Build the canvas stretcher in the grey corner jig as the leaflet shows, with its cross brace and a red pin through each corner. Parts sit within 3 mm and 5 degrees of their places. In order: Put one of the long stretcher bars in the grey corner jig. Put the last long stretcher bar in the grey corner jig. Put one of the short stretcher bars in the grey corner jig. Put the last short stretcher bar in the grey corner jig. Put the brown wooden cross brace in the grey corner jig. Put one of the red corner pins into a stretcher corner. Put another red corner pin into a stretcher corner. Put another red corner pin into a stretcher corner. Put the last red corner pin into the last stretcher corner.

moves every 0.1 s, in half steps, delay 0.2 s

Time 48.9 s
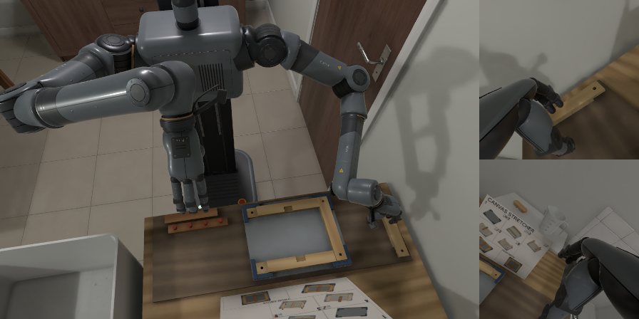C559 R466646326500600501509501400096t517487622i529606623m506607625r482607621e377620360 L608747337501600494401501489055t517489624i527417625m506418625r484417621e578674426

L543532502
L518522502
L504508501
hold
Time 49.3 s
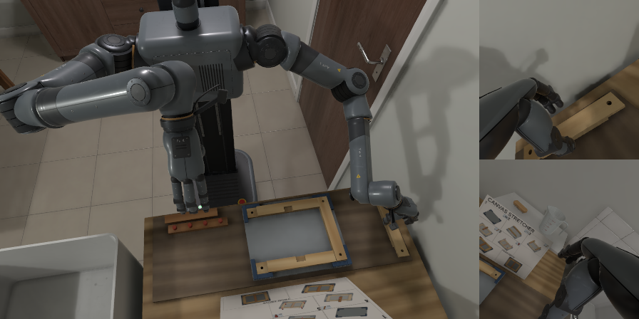C559 R466645326500600501509501400096t517487622i529606623m506607625r482607621e377620360 L619752337501600494401500489055t517489624i527417625m506418625r484417621e576676424

hold
L498516501t500498500i500503500m500503500r500503500
L499534498500502500500t500495500i500505500m500505500r500505500
L499540498i500505500m500505500r500505500
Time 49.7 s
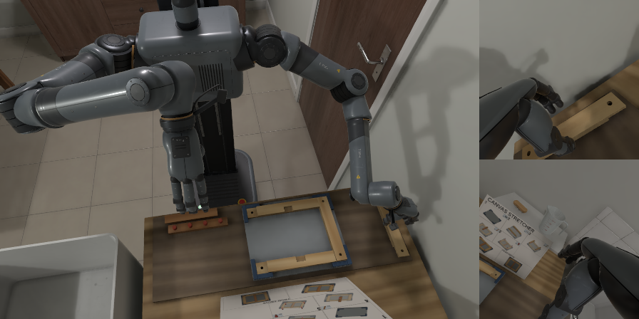C559 R466645326500600501509501400096t517487622i529606623m506607625r482607621e377620360 L619753337501600494401501489054t517488624i527418625m506418625r484418621e576677423

L499536498500500500500t500496500i500505500m500505500r500505500
L500526500t500496500i500505500m500506500r500505500
L498516501t500496500i500505500m500506500r500506500
L499508503t500496500i500505500m500506500r501506500
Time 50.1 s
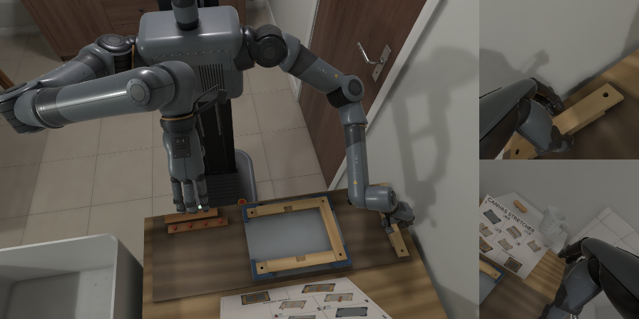C559 R466645326500600501509501400096t517487622i529606623m506607625r482607621e377620360 L619761337501600494400500490042t517483624i526424625m506425625r485425621e573681421

Lt500496500i500504500m500501500r501506500
L500500500t500495500i500504500r501506500
Lt500500499i500505500r500501499
Lt500493498i500503499m500503499r500503499
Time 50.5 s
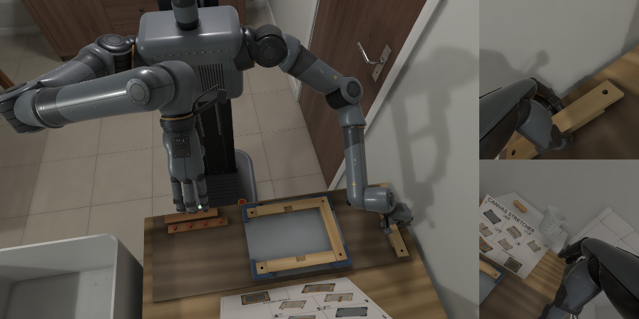C559 R466645326500600501509501400096t517487622i529606623m506607625r482607621e377620360 L619762337501600494400501490034t517480624i526430625m506429625r485431622e573681421

Lt501478495i499509498m500507498r500504499
Lt503465489i499516495m500510497r500504499
L500496500t504462487i498519494m500510497r500506498
L500488500t504463486i498521493m500512496
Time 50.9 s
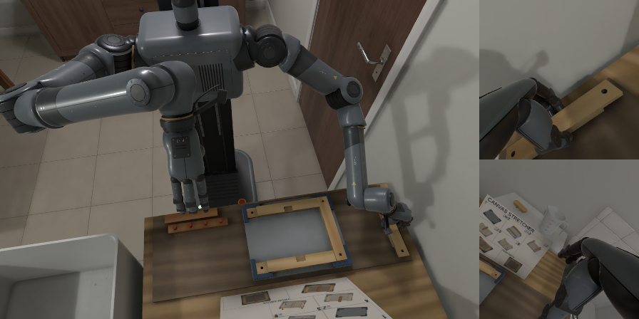C559 R466645326500600501509501400096t517487622i529606623m506607625r482607621e377620360 L619762337501600494400501490030t517477623i526431625m506431624r485431621e573681421

L500472500
L500446500e519468512
L501428502
L501448502
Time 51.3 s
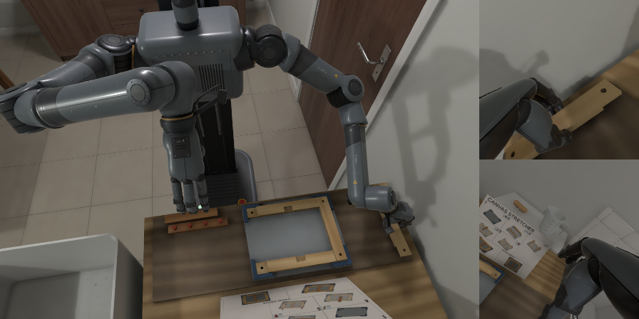C559 R466645326500600501509501400096t517487622i529606623m506607625r482607621e377620360 L619756337501600494401501490030t517477624i526431624m506431624r485432621e575678422

hold
hold
L499500498
L497498499500502500500
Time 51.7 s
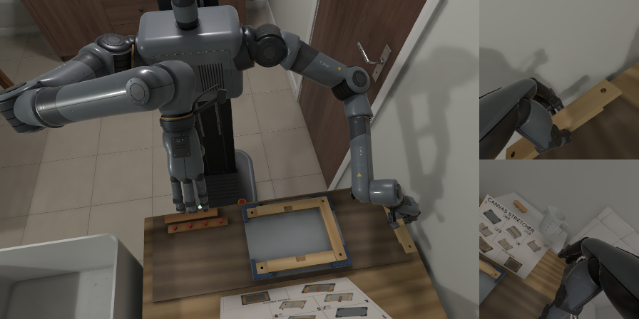C559 R466645326500600501509501400096t517487622i529606623m506607625r482607621e377620360 L619750337501600494401501490030t517477624i526431624m506431624r485431621e577675424

L487490500500510500500
L472482499500522500500
L446482498499540503500
L427482496499556503500
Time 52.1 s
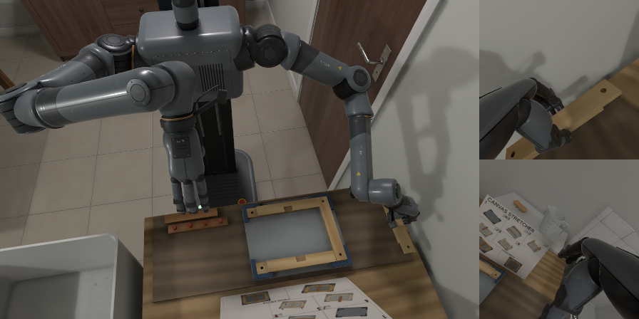C559 R466645326500600501509501400096t517487622i529606623m506607625r482607621e377620360 L616748337501600494400501498030t517477624i526431624m506431624r485431621e578673427

L414484496501564502500
L411486495501566502500e516452533
L411488493499568503500
L411490493499568504500
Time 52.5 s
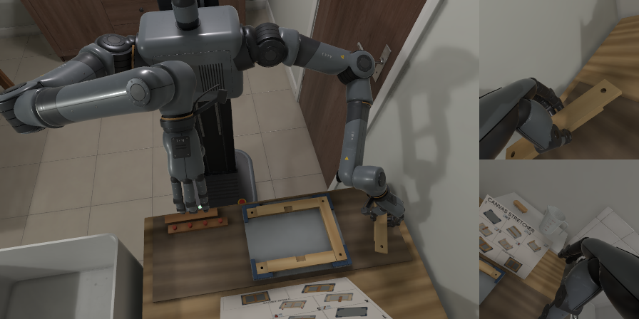C559 R466645326500600501509501400096t517487622i529606623m506607625r482607621e377620360 L599745336496600494409499541030t517477624i526431624m506431624r485432621e582665435

L409492496501568504500
L409490496501570504500
L411492495501568504500
L411494493501568504500
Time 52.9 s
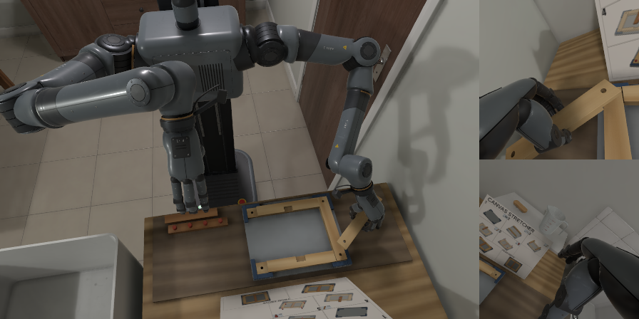C559 R466645326500600501509501400096t517487622i529606623m506607625r482607621e377620360 L579743336492600498441497580030t517477624i526431624m506431624r485432621e583657439

L410496491501570502500
L410496491501570502500
L413498493503568501500
L411500493503568501500
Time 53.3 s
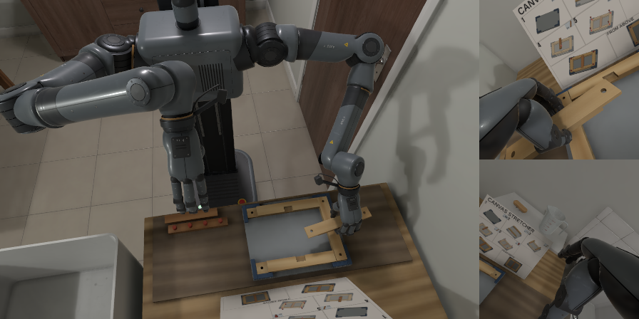C559 R466645326500600501509501400096t517487622i529606623m506607625r482607621e377619360 L560742335491600503487496599030t517477624i526431624m506431624r485432621e584653436

L410502491503568501500
L408502492503568501500
L408502492503568501500
L408504492503568501500
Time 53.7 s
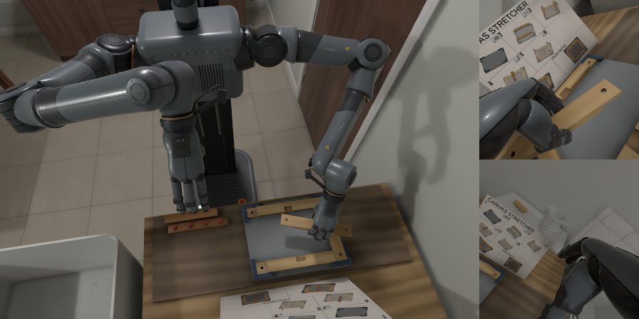C559 R466645326500600501509501400096t517487622i529606623m506607625r482607621e377619360 L541743333494599509537494593030t517477624i526431624m506431624r485432621e583653426

L408506492502568499500
L409508494502568499500
L409510494502568499500e467538431
L411510493502568499500t503464486r500505499e459538427
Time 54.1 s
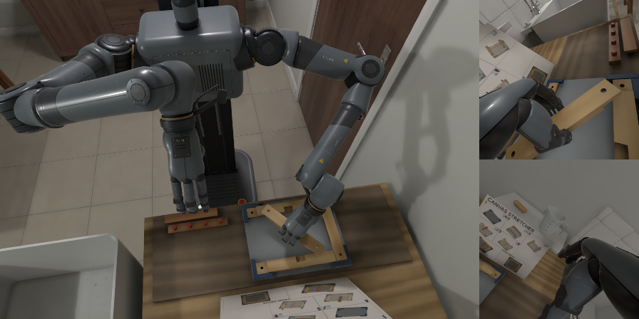C559 R466645326500600501509501400096t517487622i529606623m506607625r482607621e377619360 L522744332499599512578493563030t517477624i526431624m506431624r485432621e579660414

L413512493502564499500e453538427
L421514494501558497500
L444514497499544498500
L465516497500526500500
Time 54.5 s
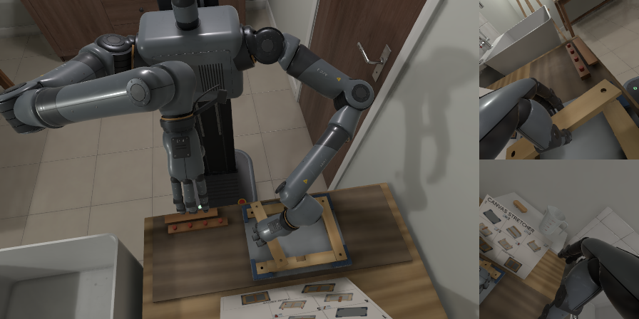C559 R466646326500600501509501400096t517487622i529606623m506607625r482607621e377620360 L504747331506599513598491520030t517477624i526431624m506431624r485431621e569668398

L485524499500512500500
L496526501
L501518502
hold
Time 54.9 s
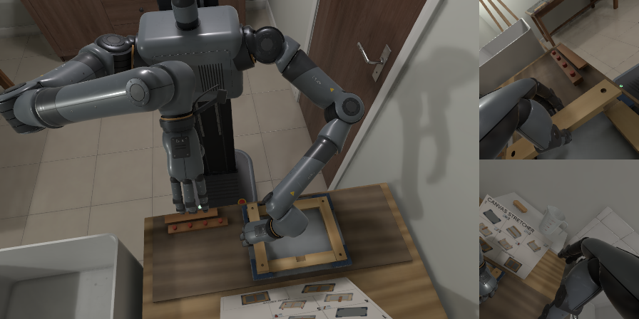C559 R466645326500600501509501400096t517487622i529606623m506607625r482607621e377620360 L499752330508599512599491507030t517477624i526431624m506431624r485431621e565672394

hold
hold
L500504500
L498510501497498499500
L498512501
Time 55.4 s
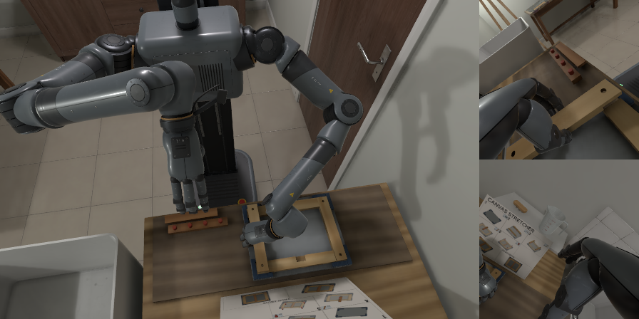C559 R466645326500600501509501400096t517487622i529606623m506607625r482607621e377620360 L499752330508599512599491507030t517477624i526431624m506431624r485431621e564673394

L497508499
L497504497
L495504493
L498506494498500505500
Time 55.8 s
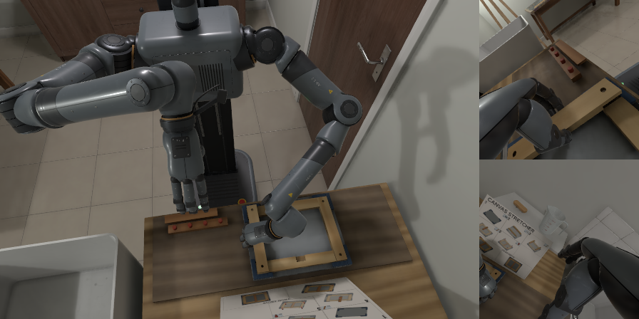C559 R466645326500600501509501400096t517487622i529606623m506607625r482607621e377620360 L499754330508599511599491508030t517477623i526431624m506431624r485431621e564674394

L502508499495500510500
L505512502495500515500
L506512504496500514500
L503506503499500509500
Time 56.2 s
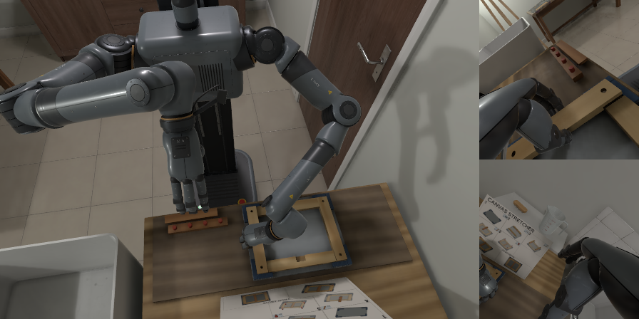C559 R466645326500600501509501400096t517487622i529606623m506607625r482607621e377620360 L499756330503600509600496508030t517477624i526431624m506431624r485431621e564675396

hold
hold
hold
Lt502472491i499516495m500509497r500504499
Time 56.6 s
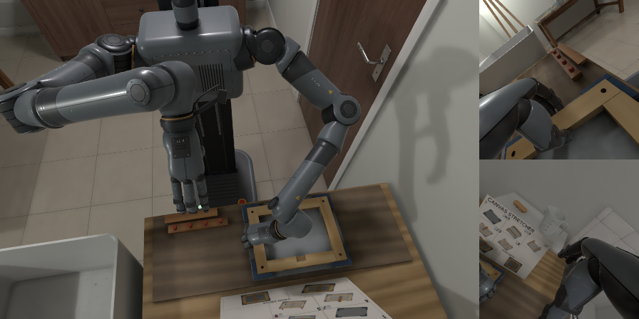C559 R466645326500600501509501400096t517487622i529606623m506607625r482607621e377620360 L499757330498600508600502508030t517477624i526431624m506431624r485431621e564676397

Lt501490498i500506499m500503499r500501500
L500498500t500501500i500499500m500499500r500499500
Lt500501500
Lt500501500i500498500m500498500r500498500
L500496500t500501500i500498500m500498500r500497500
L500488500t500505500i501494500m500495500r499494500
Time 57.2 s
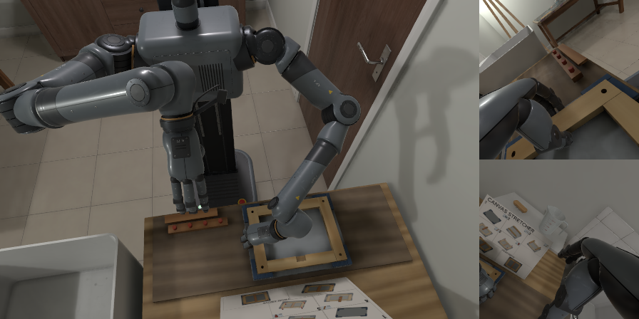C559 R466645326500600501509501400096t517487622i529606623m506607625r482607621e377620360 L499757330498600508600502508035t517480624i526429625m506429625r485430621e565676397

L500478500t500510500i501490500m500490500r499490500
L501476502t500507500i501493500m500492500
L499478503500498500500
L493476509500490500500
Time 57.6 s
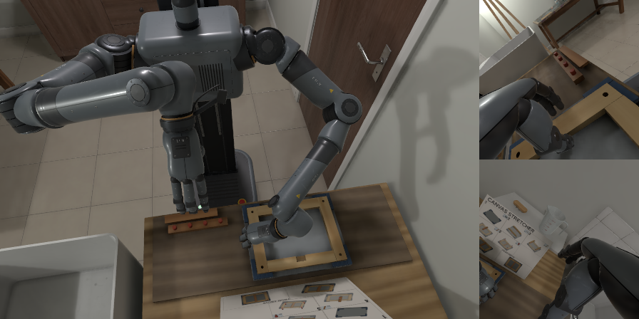C559 R466645326500600501509501400096t517487622i529606623m506607625r482607621e377620360 L499753330498600508600502508051t517488624i527420625m506420625r484420621e566675397

L486476515500480500500e524476519
L476478530499462498500t500499500e530476530
L466482542501444497500
L459486551501436502500
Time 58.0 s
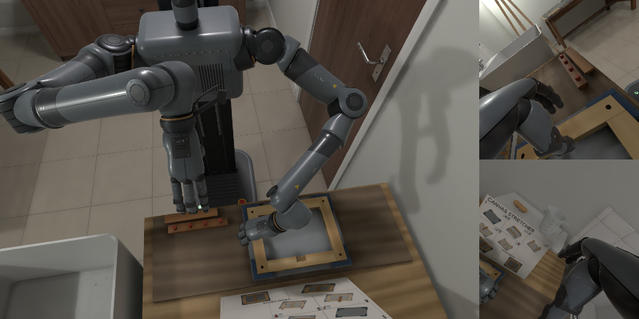C559 R466646326500600501509501400096t517487622i529606623m506607625r482607621e377620360 L496749333498600507597501524053t517488624i527419625m506419625r484419621e570671401

L455488554501436502500
L454492555501434502500e500562572
L452496551499434503500
L455500552498432501500
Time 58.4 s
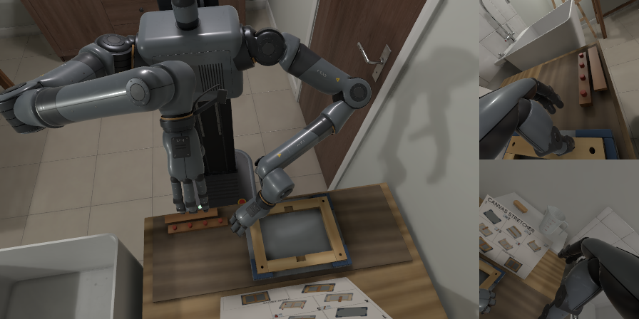C559 R466645326500600501509501400096t517487622i529606623m506607625r482607621e377619360 L487745344494600506575500566052t517487624i527419625m506419625r484419621e574676414

L457504551500432500500
L456508549500430500500
L456512549500432500500
L458516549500436500500
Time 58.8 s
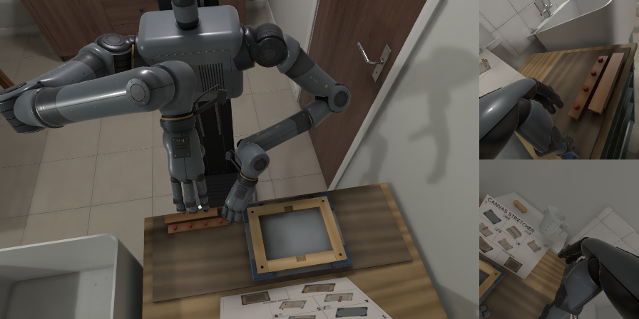C559 R466645326500600501509501400096t517487622i529606623m506607625r482607621e377619360 L477745355490600502534501594052t517487624i527419625m506419625r484419621e563696430

L463520545501442497500e419562541
L472524533501456497500
L482526521501472497500
L493520509502488499500
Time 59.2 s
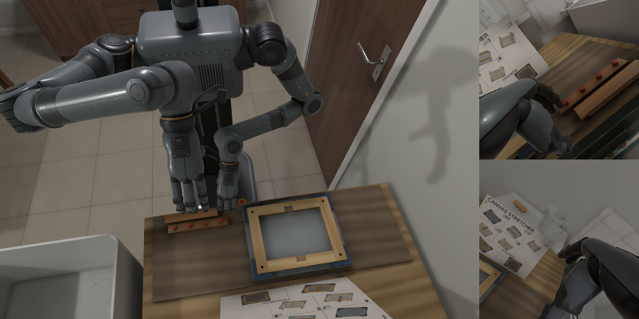C559 R466645326500600501509501400096t517487622i529606623m506607625r482607621e377620360 L469748363490599498493501600052t517487624i527419625m506419625r484419621e547710439

hold
L501502502
hold
hold
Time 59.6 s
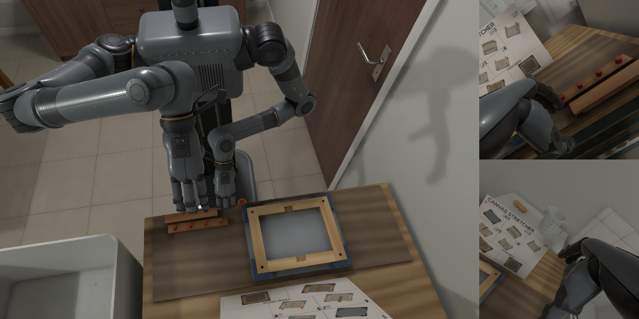C559 R466645326500600501509501400096t517487622i529606623m506607625r482607621e377620360 L468751364490599498487501599052t517487624i527419625m506419625r484419621e544711441

hold
Le510494481
L499500498e530482453
L499498496e541472430
Le539466425
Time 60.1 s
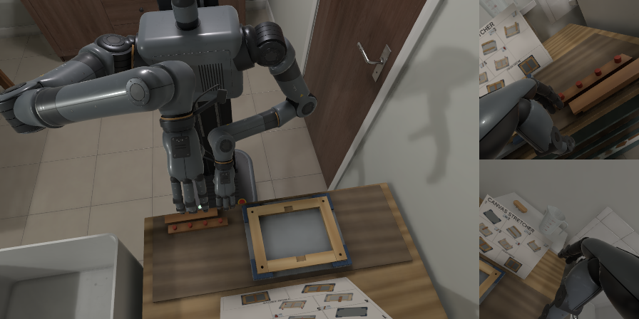C559 R466645326500600501509501400096t517487622i529606623m506607625r482607621e377619360 L468751365490600498487501599052t517487624i527419625m506419625r484419621e548709436

L499498498500500500500e535462426
Le529460426
Le525458427
Le519456428
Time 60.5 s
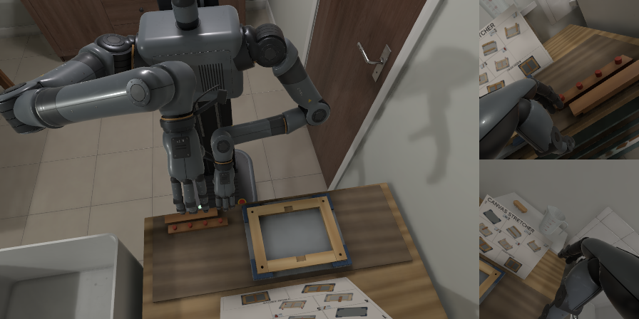C559 R466645326500600501509501400096t517487622i529606623m506607625r482607621e377619360 L468751364490600498487501599052t517487624i527419625m506419625r484419621e555702420

L499498498e515452429
L499498498500500500500e510450431
Le503448431
Le498450435
